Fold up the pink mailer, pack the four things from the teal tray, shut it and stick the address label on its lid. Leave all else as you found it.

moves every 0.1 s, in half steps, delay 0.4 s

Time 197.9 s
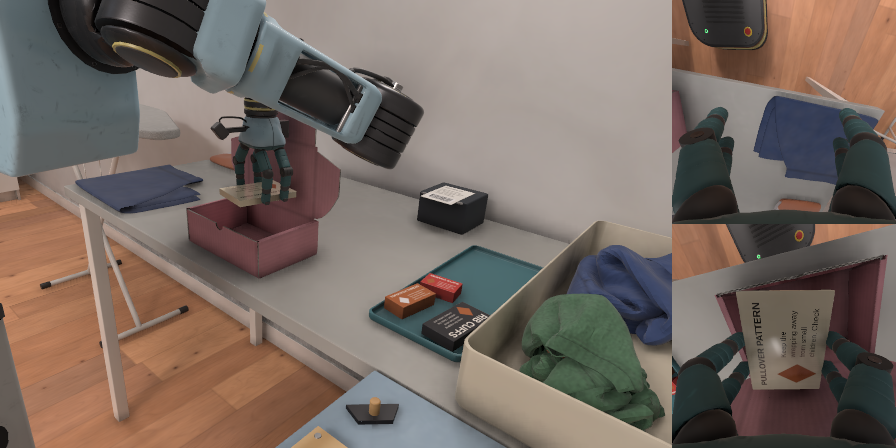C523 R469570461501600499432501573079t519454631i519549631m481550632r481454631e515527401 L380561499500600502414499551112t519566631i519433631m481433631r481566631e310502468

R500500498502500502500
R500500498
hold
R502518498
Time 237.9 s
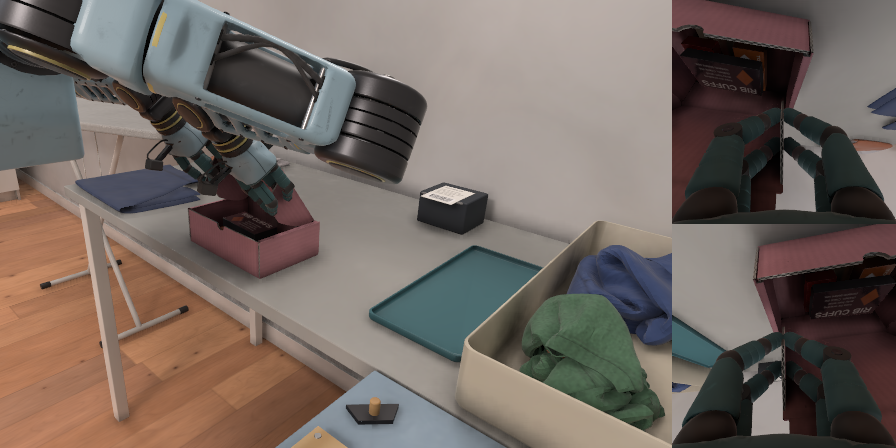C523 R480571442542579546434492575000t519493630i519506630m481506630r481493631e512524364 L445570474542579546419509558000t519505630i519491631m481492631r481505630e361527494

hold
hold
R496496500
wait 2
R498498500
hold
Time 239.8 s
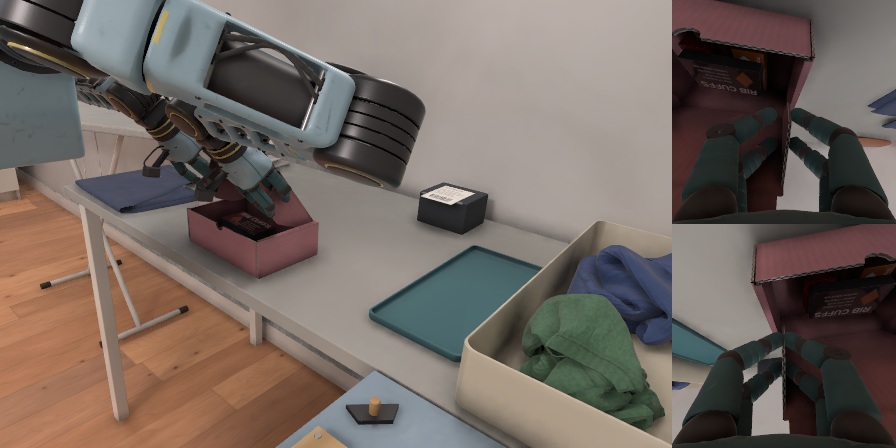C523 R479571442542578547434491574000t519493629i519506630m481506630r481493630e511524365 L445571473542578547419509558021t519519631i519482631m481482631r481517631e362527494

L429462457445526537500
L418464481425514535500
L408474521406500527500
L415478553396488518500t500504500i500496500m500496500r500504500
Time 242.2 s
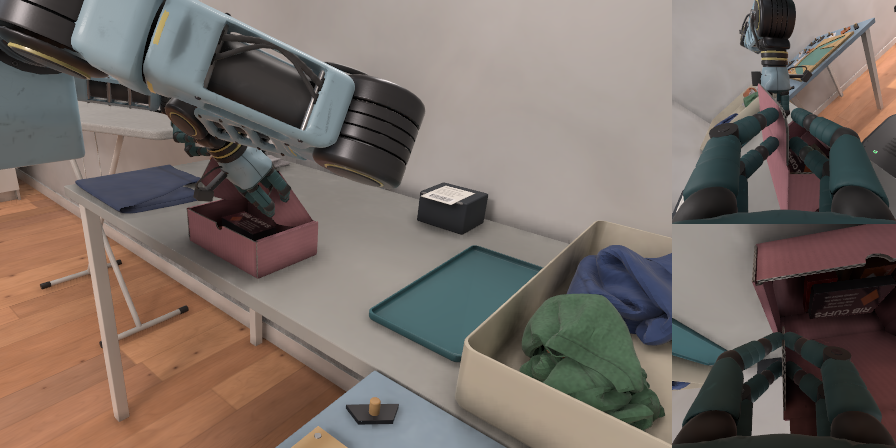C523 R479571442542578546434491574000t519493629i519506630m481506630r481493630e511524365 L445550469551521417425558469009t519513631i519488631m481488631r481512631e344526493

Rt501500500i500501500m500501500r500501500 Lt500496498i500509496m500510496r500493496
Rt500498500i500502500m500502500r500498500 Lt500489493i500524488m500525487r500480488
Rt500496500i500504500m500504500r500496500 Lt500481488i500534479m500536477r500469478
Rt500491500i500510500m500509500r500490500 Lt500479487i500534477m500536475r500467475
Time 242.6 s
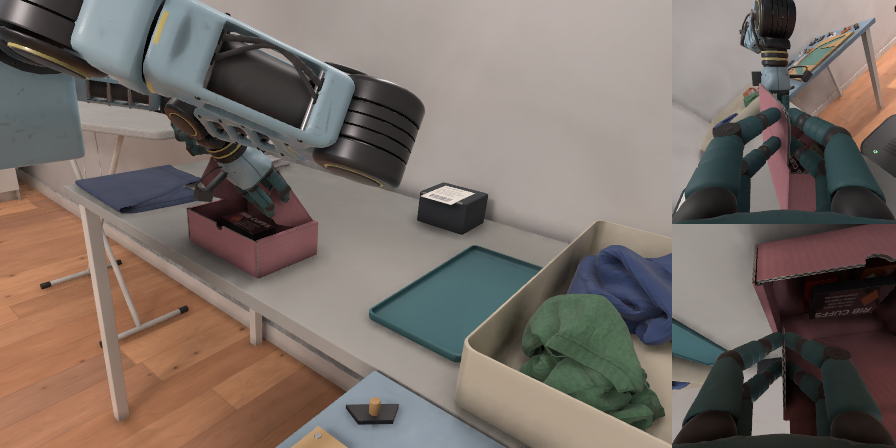C523 R479571443542578547434491574000t519493630i519506630m481506630r481493631e511524365 L445551469551521417425558469003t519507631i519488632m481489632r481507632e344526492

Rt500489500i500510500m500510500r500490500 Lt500479487
Rt500490500m500507500 Lm500534476
Rt499493500 Li500531479
R494494486492492504500t500499501
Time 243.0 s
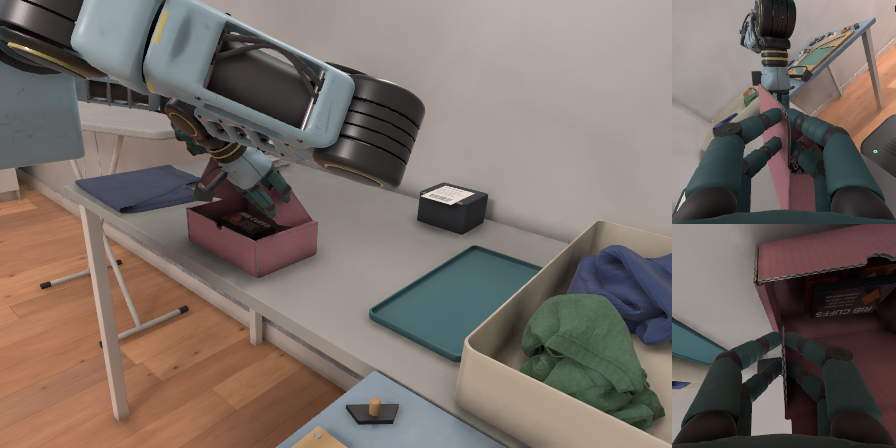C523 R479571442542578547434491574007t519488630i519511630m481511631r481489631e511524365 L445550469551521417425558468000t519506630i519492630m481492631r481506631e344526492

R483484464480478512500t500503501
R473474444468472526500
R467464429459474541500
R487462418455482549500
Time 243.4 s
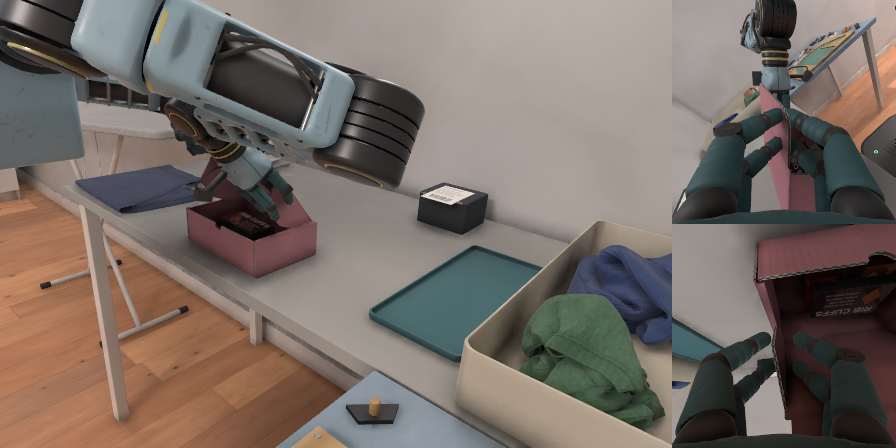C523 R479571442542578547434491574024t518478630i519518630m481518631r481482631e512524365 L445550469552521417425558468000t519506630i519493630m481492631r481506631e344526492

R529468410457490547500i500500501
R575484415463496545500t500488500i500513501m500513501r500488500
R609502434475498546500
R620522468489498548500i500511500m500511500r500489500 Lr500466474
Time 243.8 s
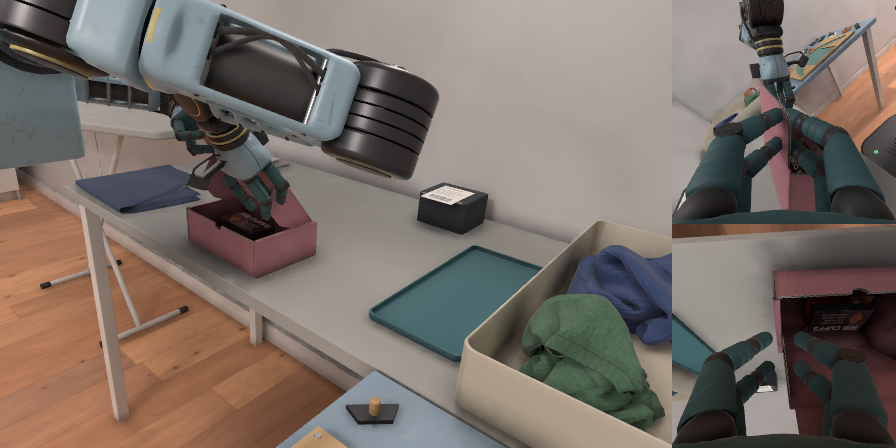C523 R474567433523591536425493566021t519481631i519518630m481518631r481481631e515518356 L445550469552521417425558468000t519506630i519493630m481492631r481506631e344526492

R616540506505498548500
R588554531513500538500t500492500i500509500m500509500r500491500
R549562539512500524500t500480500i500520500m500520500r500480500e500518516 L498500498
R509564536t500475500i500526500m500526500r500475500
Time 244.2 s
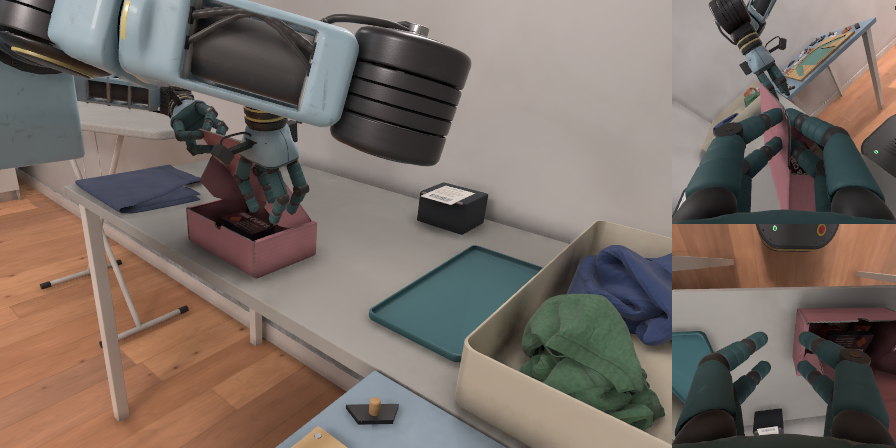C523 R488566420492598517426483565043t519470631i519529631m481529631r481471631e514511337 L445550469552521417425558468000t519506630i519493630m481492631r481506631e344526492

R485562532
R476550522
R482530512
hold
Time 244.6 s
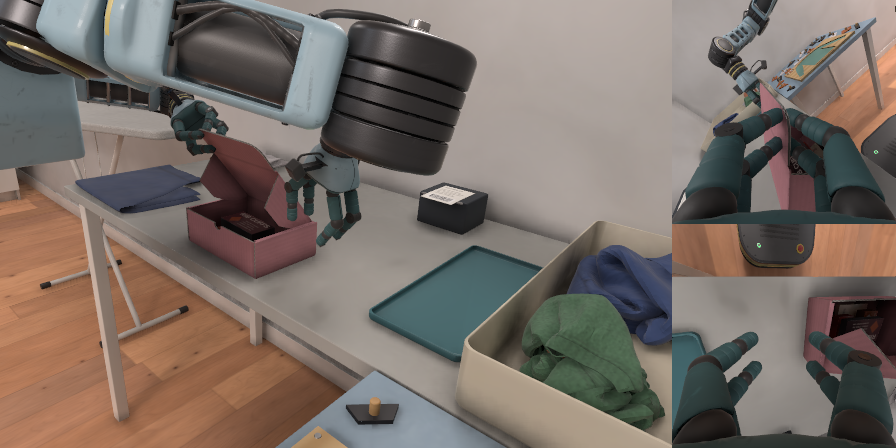C523 R499574425475594522430467563068t519457632i519541632m481541632r481459632e514513337 L445550469552521417425558468000t519506630i519493630m481492631r481506631e344526492

hold
Rr500499500
hold
R496500500
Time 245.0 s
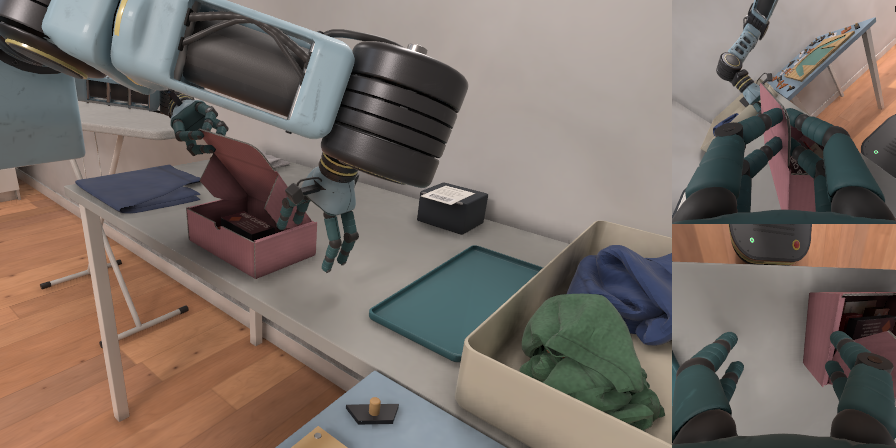C523 R496582428475594523430466563098t519443631i519557632m481557631r481444631e514516341 L445550469551521417425558468000t519506630i519493630m481492631r481506631e344526492

R484506506500502500500
R470514510500504500500 L496500496502500498500
R470518512 L488508492514502490500
R478522510 L478516486526504478500
R488526506 L474522482541504465500
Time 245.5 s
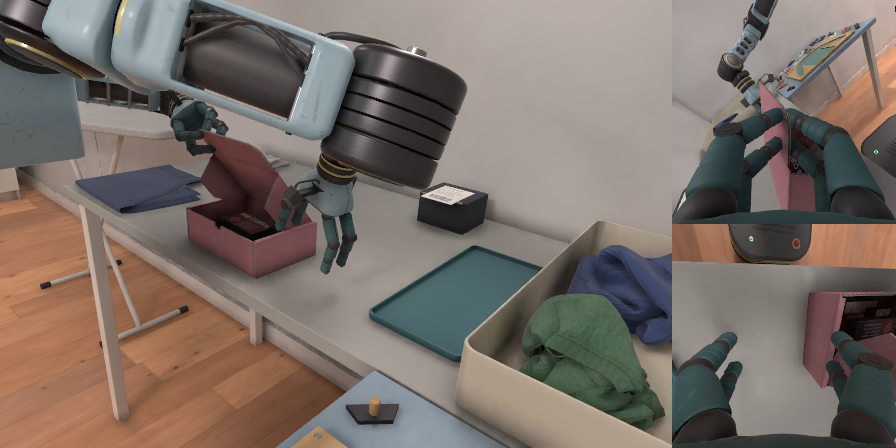C523 R496582429475594523430466563098t519443631i519557631m481557631r481443631e514516341 L445550469552521417425558468000t519506630i519493630m481492631r481506631e344526492

R494530502 L474526480551502455500
R496522500 L478530480559502447500
L480532480565502441500e448486483
Ri500497501 L484534482569500437500e450486481
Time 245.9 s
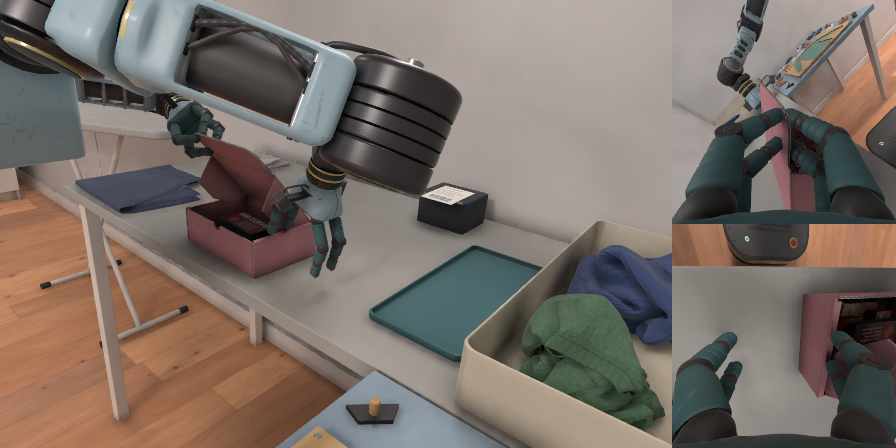C523 R492586431475594523432466565098t519443631i519557631m481557631r481443631e514519344 L442553467553525419432569477000t519506630i519492630m481492631r481506631e340526491

Ri500495501m500497501 L488536486571500435500e452488479
Rm500496501 L490536488569500437500
Ri500494502 L492536490567500441500
Ri500494502m500495502 L494534494561500447500
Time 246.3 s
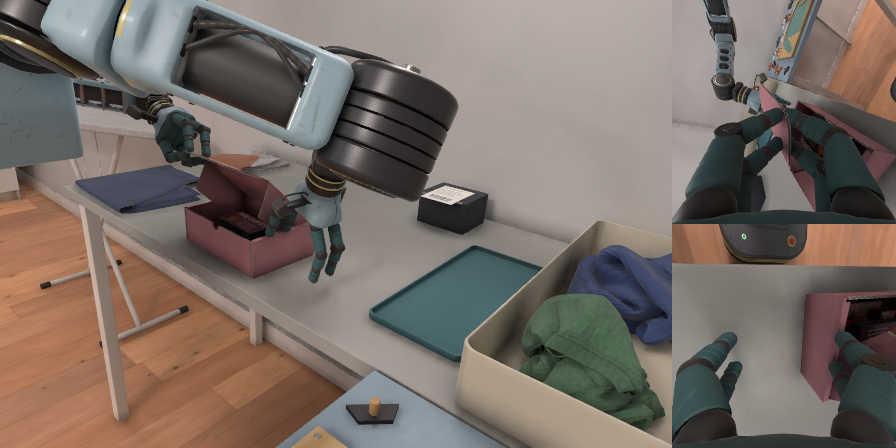C523 R492587431474593525432464564102t519443631i519561630m481560630r481443631e513519343 L439558464563532429459591505000t519506630i519492630m481493631r481506631e331524488

Ri500493502 L498528496555500453500
Rm500494502 L500520500541500463500
Ri500492502 L500512500528500478500t500484491i500524486m500526484r500472481
Rm500493502 L500502500504500498500t500494497i500509496m500509496r500489495
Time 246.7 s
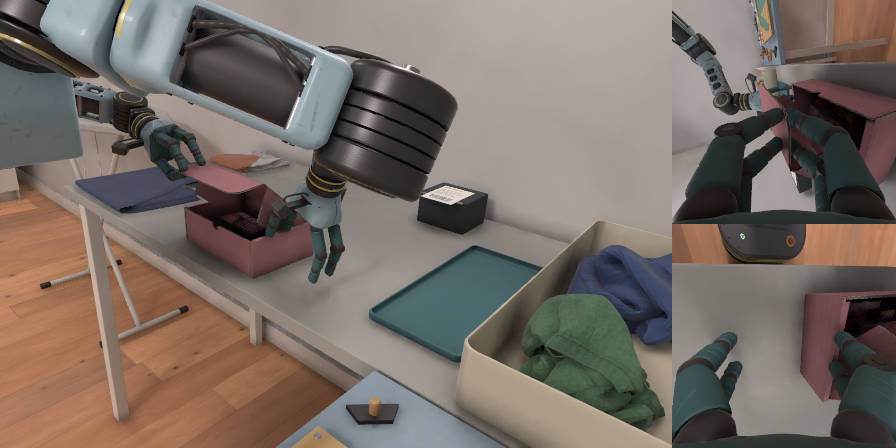C523 R492587431474593525432463564101t519443631i519560630m481560630r481443631e513519343 L438564463575532442492591540000t519506630i519492630m481493631r481506631e324524484

Ri500492502 L496490502482500518500t500501500i500499500m500498500r500501500
Ri500492502m500493502 L478482518463500537500t500503500i500497500m500496500r500502499
Ri500491502 L461476537457504545500t500501500i500501500m500499500r500499499
Rm500492502 L457458549479520542500t500502500i500500499m500498500r500500499
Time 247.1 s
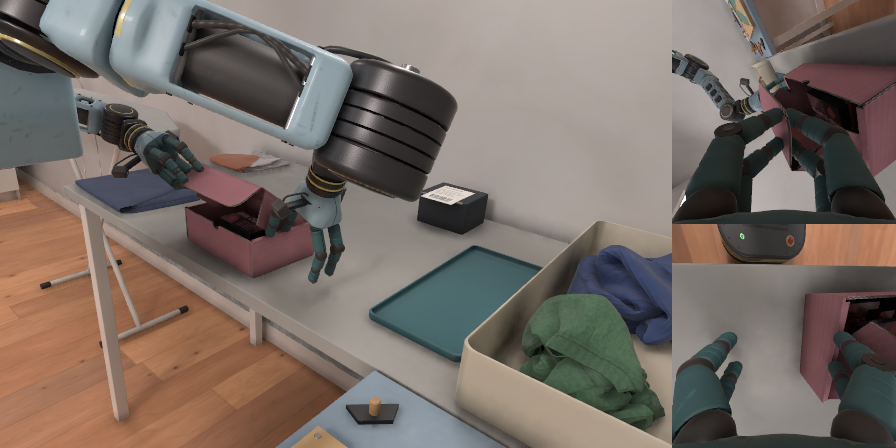C523 R492587431474593526432463564100t519443631i519559630m481559630r481443631e513519343 L438567463580530447505583555000t518506630i519492630m481493631r481507632e322526482

L469440548508542532500t500506500i500497499m500494500r500507499e533474533
Ri500490503 L489428538538562521500t500519501i500482499m500482500r500520499
Rm500492503 L504424526556574515500t500530501i500471500m500470500r500530500
L520432508566582513500t500537501i500463500m500463500r500537500
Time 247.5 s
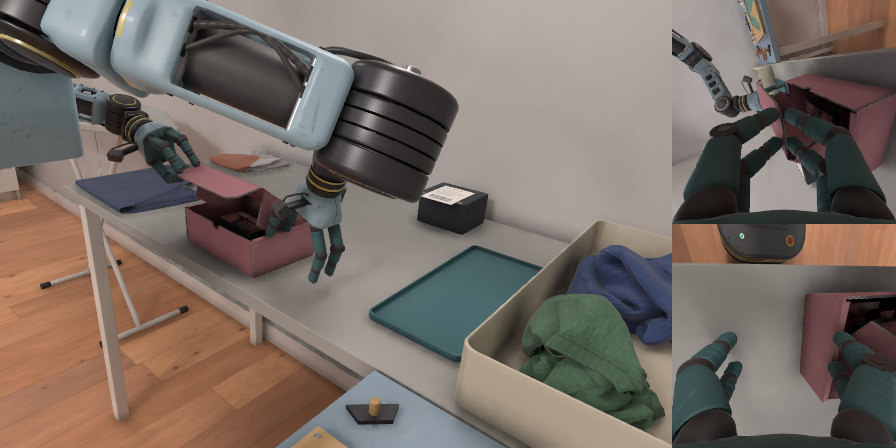C523 R492587431474593526432463564100t519443631i519559630m481559631r481443631e513519343 L433563467571535439488592538004t518508630i519488631m481491631r481509631e323521485

L532446490570586511500t500533500i500464500m500463500r500537500
Ri500490503m500491502 L542460473572586511500t500524499
L549470461572586509500t500513499m500485499e665478531
L565482441572586509500e680468515
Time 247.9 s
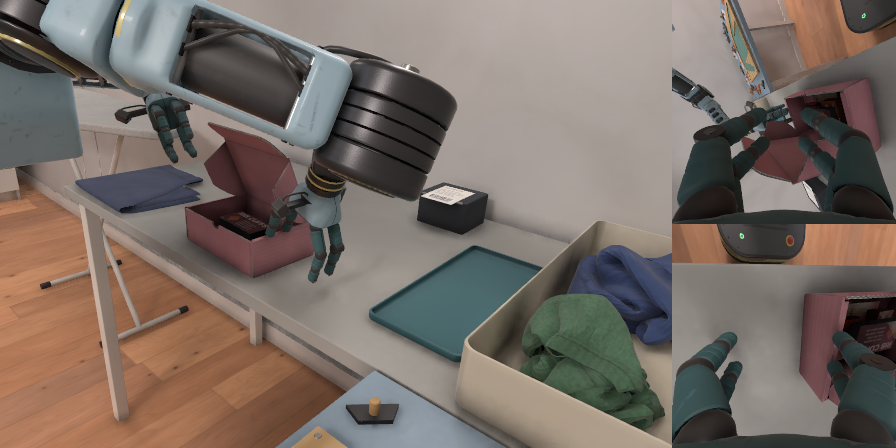C523 R492587431474593526432463564099t519443631i519558631m481558631r481443631e513519343 L432552472540559429499577564057t518537632i519463631m481465632r481535632e336521492

Ri500489502 L579494425570584509500e688450497
L583510421564578507500e678436481
Ri500493501 L575526427554568507500r500499500e652432470
Ri500497501m500500501 L555548447536546505500e604458470
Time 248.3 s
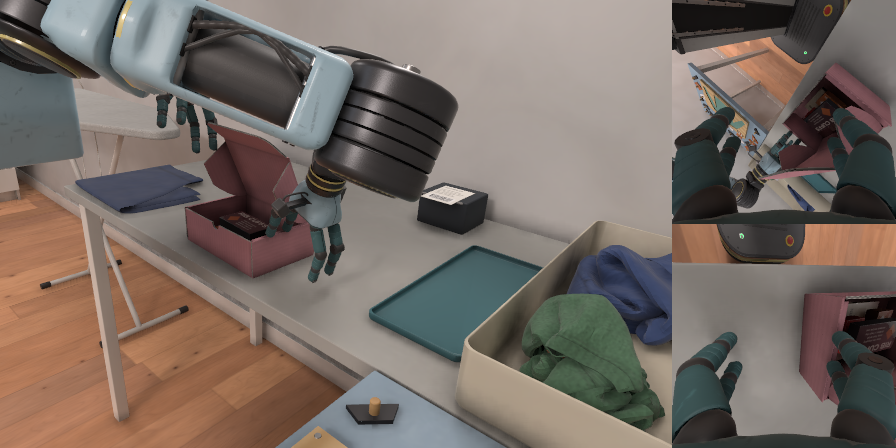C523 R492587431473593526432463564097t519443631i519557632m481556632r481443631e513519343 L440547465501588453539543581106t518561631i519439631m481439631r481562631e362519498

Ri500498501m500502500 L533564467518524502500r500499500
Ri500497501m500501500 L518570482
L510568490502504498500
Ri500503499 L504546492
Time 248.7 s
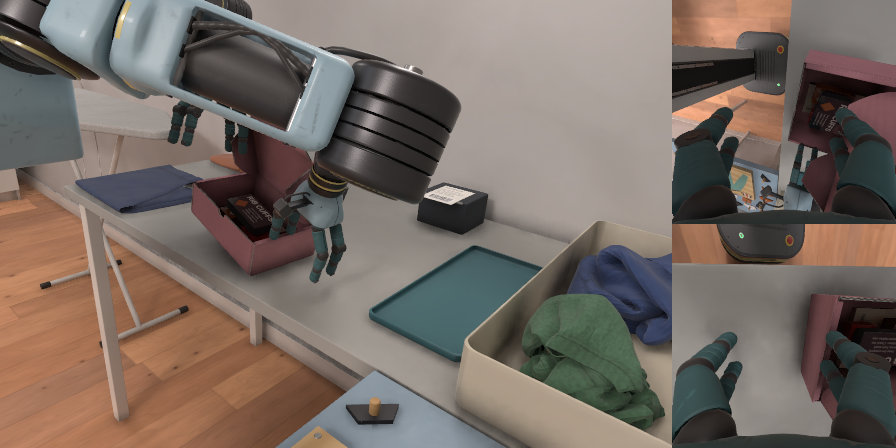C523 R492587431473593526432462563094t519443631i519554632m481552632r481443631e513519342 L451551454486597481564524573107t519561631i519439631m481439631r481562631e389509494

Ri500505499m500491503
Rm500490503 L498508498
Ri500503499m500489503 L498504500
Ri500502499m500488503
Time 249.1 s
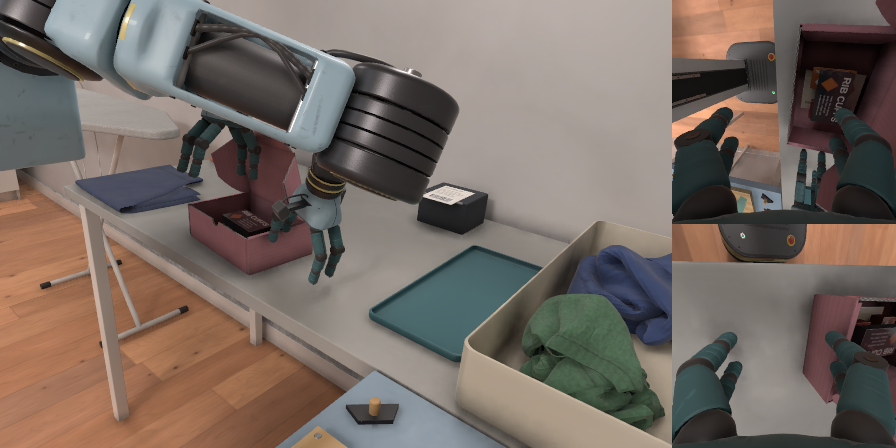C523 R492588431474593525432464564093t519443631i519552633m481562630r481443631e513520343 L454562452485598485567522571106t519561631i519439631m481439631r481561631e392512491

Rm500487503
Rm500486503
R502498492t500511500i500489500m500483502r500512500 L488500494t500487500i500512500m500511500r500488500
R510486484i500488500m500484501 L470496486
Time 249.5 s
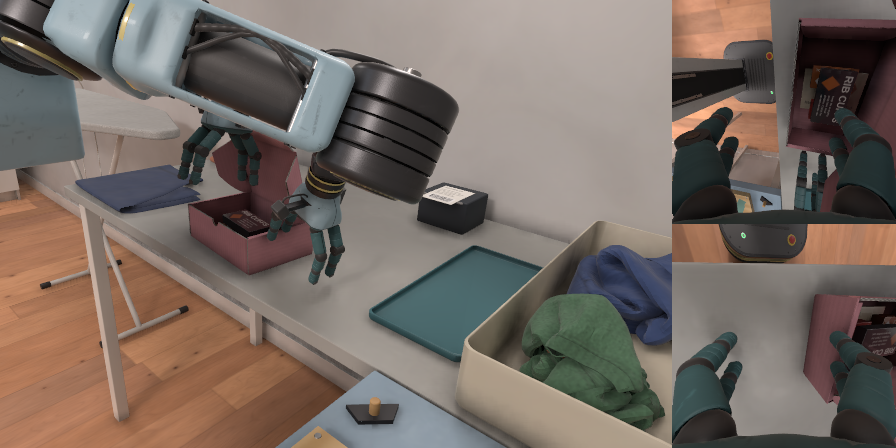C523 R492588431475593525432464564097t519443631i519557631m481562630r481443631e513520343 L454563452486598485567521571106t519561631i519439631m481439631r481561631e392513491

R512468478498496494500t500511500i500488500r500511500 L452490493502488496500t500488500i500511500m500511500r500488500
R506448480502492488500t500511500i500489500m500489500r500511500 L438480515506470486500t500488500i500511500m500510500r500489500
R492434484504486476500t500511500i500488500m500489500r500511500 L433472543510450476500t500488500i500511500m500511500r500488500
R478422490505482466500t500511500i500488500m500488500r500511500 L431468569513434468500t500488500i500511500m500511500r500488500
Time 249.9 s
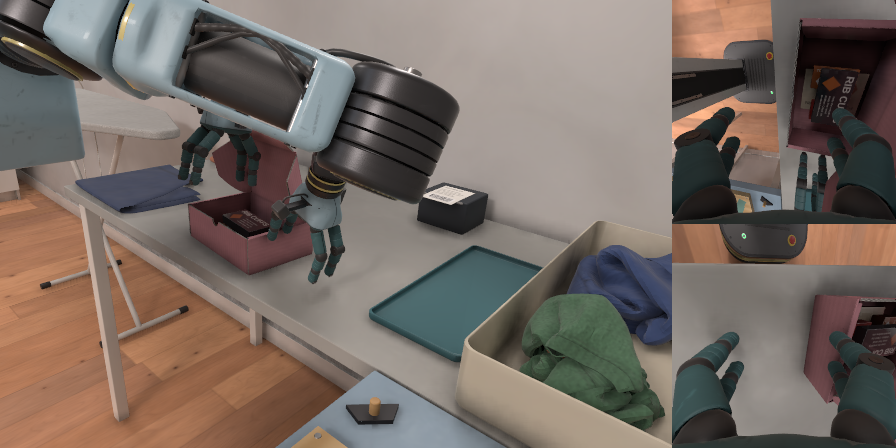C523 R493588430475594524432465564083t519451631i519550631m481551632r481450631e513519342 L452563451486598485567521571089t519552631i519446631m481446632r481553631e391513492

R468416496507476460500t500512500i500488500m500489500r500511500 L437470583515426464500t500488500i500511500m500511500r500488500
R464412499509474456500t500511500i500488500m500488500r500512500e508472514 L445474591515422462500t500488500i500511500m500511500r500488500
R460416509511472454500t500505500i500495500m500495500r500505500 L459484591517422462500t500495500i500512500m500511500r500488500
R458424525511470448500t500504500i500495500m500494500r500506500 L475494590517420460500t500495500i500510500m500511500r500495500
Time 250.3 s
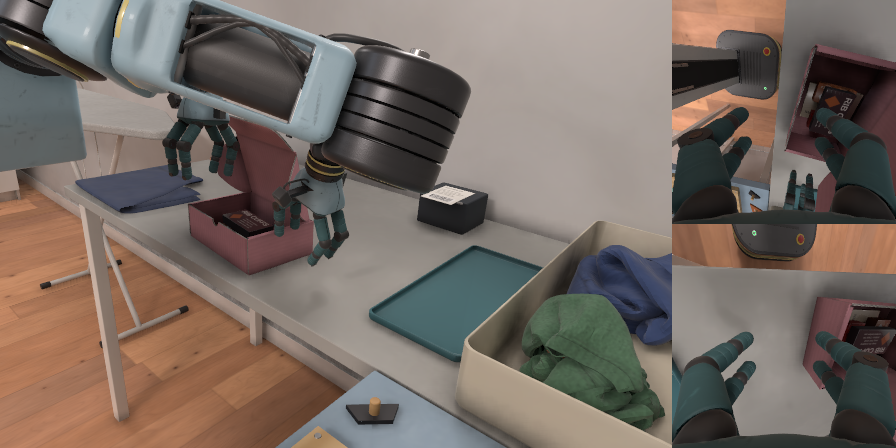C523 R493578427484596525424472559057t519464631i519537631m481538631r481462631e514515339 L443559457501599488550510586063t519538631i519458631m481458632r481541631e374512498

R459438539511470448500t500503499i500496499m500496499r500504499 L489504586517424462500i500506500m500505500r500495500
R461452549511470450500t500507498i500490498m500490498r500510498 L497510580515430466500t500498499i500502499m500502499
R469468542509476462500t500501500i500499500m500498500r500502500 L499508560512446474500t500495499i500507498m500507498r500491498e462500493
Rt500498500 L499506534508468484500t500499500i500501500m500502500r500498500
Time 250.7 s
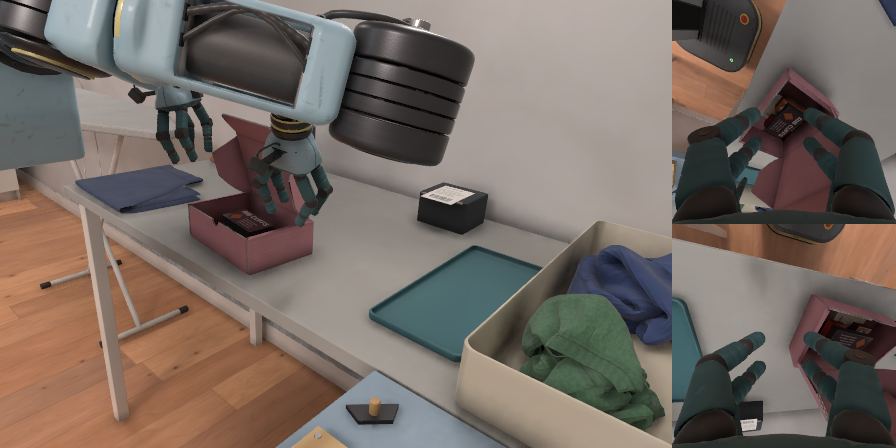C523 R487564429506595529411492544039t519473632i519528631m481529631r481471632e515511343 L436556472526596504507494600041t519528631i519471631m481470632r481528631e352510499

Rt500497501 L500502512
R498498500
L500498498t500501500
Lr500501500
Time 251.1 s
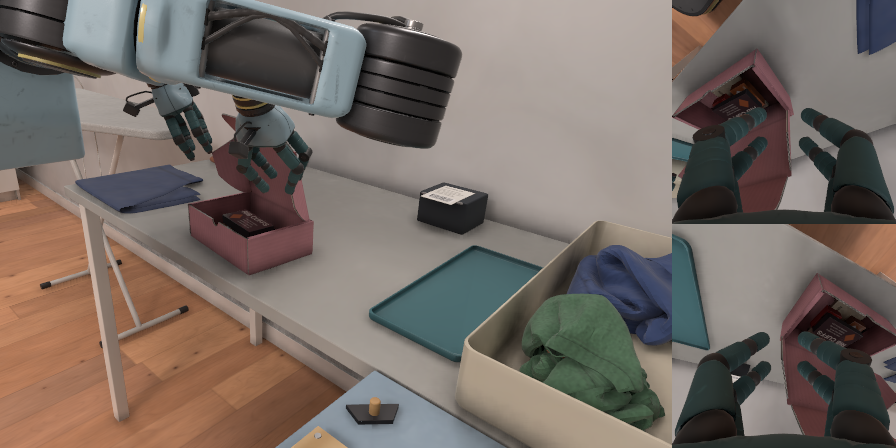C523 R482557436523590536406512531031t519476631i519524631m481524631r481476631e516512356 L436557484537590521472489595032t519524630i519476630m481475631r481523631e344510497

hold
hold
hold
hold
R500502498
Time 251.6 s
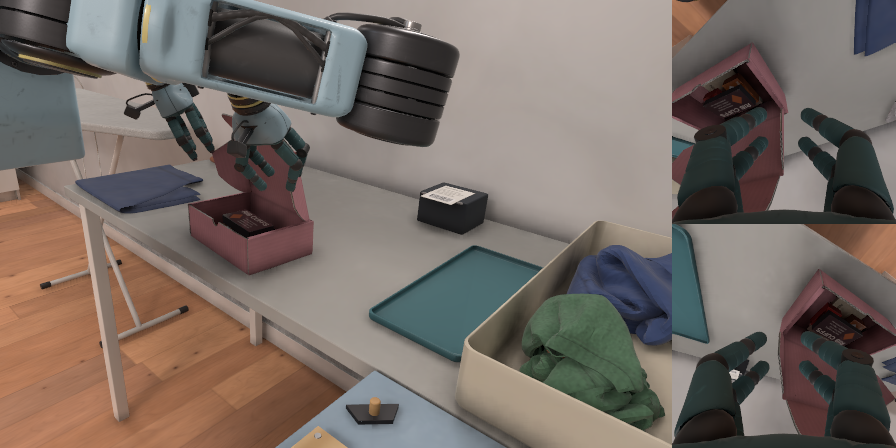C523 R482557436524590537406513531035t519475631i519525631m481525631r481475631e516512357 L436557485538590523470489595035t519525631i519474631m481474631r481525631e343510497

hold
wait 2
R512508514504486496500t500505500i500495500m500495500r500505500 L520510504502496492500t500496501i500505500m500506500r500495500
R524518530510476492500t500510500i500490500 L540520507502494484500t500490501i500511500m500511500
R531526544516476490500t500505500i500495500m500495500r500506500 L554528513504496480500t500493500i500506500m500506500r500495500
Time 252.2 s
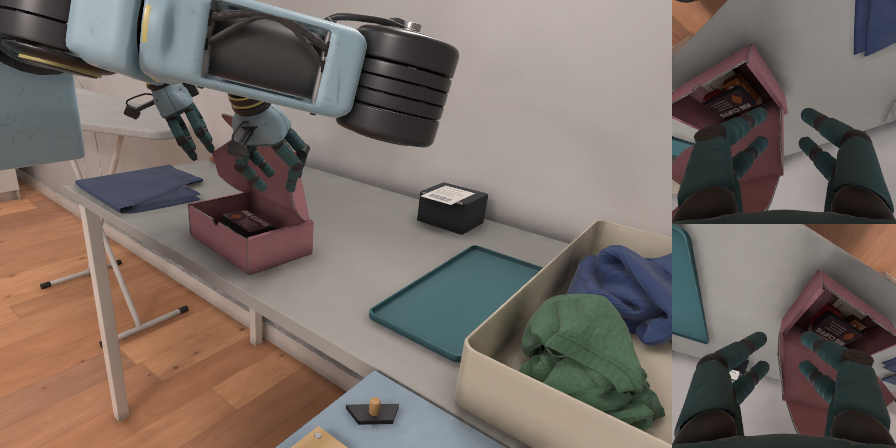C523 R482557436524590537406512531035t519475631i519525631m481525631r481475631e516512356 L436557485538590523470489595035t519525631i519474631m481474631r481525631e343510497

R527528546518484492500t500506500i500494500m500494500r500506500 L554528515506498478500t500494500i500506500m500506500r500495500
R517520534514492496500i500496500m500495500r500506500 L538520511506500484500i500504500m500504500r500495500
R506510518510496498500t500506500i500495500m500495500r500506500 Lt500494500i500506500m500506500r500495500
Rt500506500i500495500m500495500r500506500 Lt500494500i500506500m500506500r500495500
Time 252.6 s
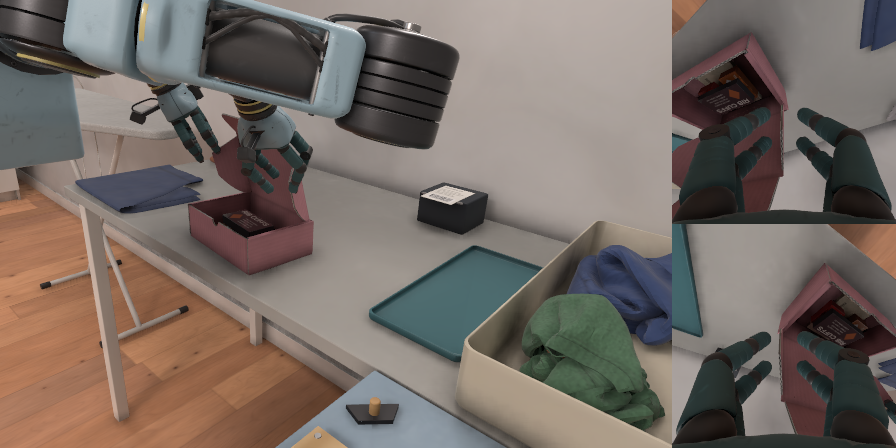C523 R485560441523588543404515522021t519482631i519519631m481521631r481479631e516513355 L442560486543587524467490594020t519518632i519481631m481481632r481521631e346512498

Rt500506500i500495500m500495500r500506500 L500500500t500494500i500506500m500506500r500495500
Rt500506500i500495500m500495500r500506500 Lt500494500i500506500m500506500r500495500
Rt500506500i500494500m500495500r500506500 Lt500494500i500506500m500506500r500495500
Rt500505500i500494500m500495500r500506500 Lt500495500i500506500m500506500r500495500
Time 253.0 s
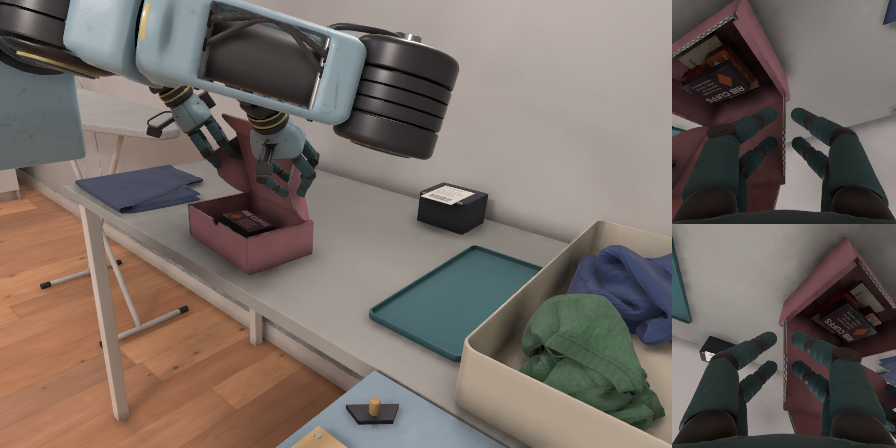C523 R487562445523584549403515519011t519487631i519514631m481515631r481486631e516514354 L447562488549583526467490594010t519512632i519487631m481487632r481516631e347515497

Rt500501500i500499500m500495500r500505500 Lt500499499i500501499m500502499r500495500
Rm500494499r500500499 Lm500501499r500495500
Rt500507497i500490496m500492497r500509496 Lt500494497i500508497m500507497r500496498
Rt500513494i500481491m500485492r500517491 Lt500488495i500517493m500516493r500488494
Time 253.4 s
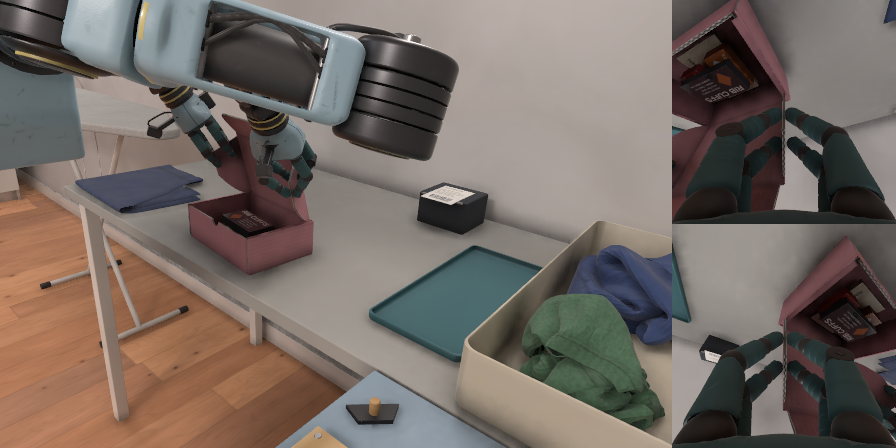C523 R487562445523584549403515519000t519493632i519510632m481510631r481492632e516514354 L447562488549583526467490594000t519507632i519491632m481492632r481510631e347515497

Rt500517491i500476486m500479487r500524486 Lt500484493i500524488m500524488r500481489
Ri500476487 Lt500483492i500525486m500525486r500479488
R498498500500504500500r500522487 L498498498500498500500m500524486
R492498502504520504500t500515492i500477487 L500498494498486498500
R484500504506540508500 L504498490494472496500
R480500506510556512500 L508500486492460494500
R478500510510566512500 L510498484490452492500
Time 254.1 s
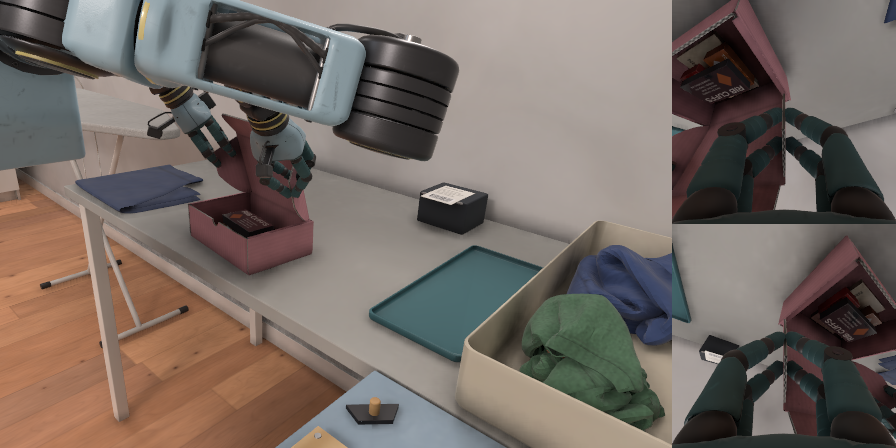C523 R487562445523584549403515519000t519495631i519508631m481507631r481494631e516514354 L447562488549583526467490594000t519506631i519493632m481494631r481507631e347515497

R476498514512572514500e479528574 L512498484490448492500
R476498516512574514500 L514498484488446492500
R480498516512572512500 L514498486490448492500
R480500514512564510500 L510500486492454492500
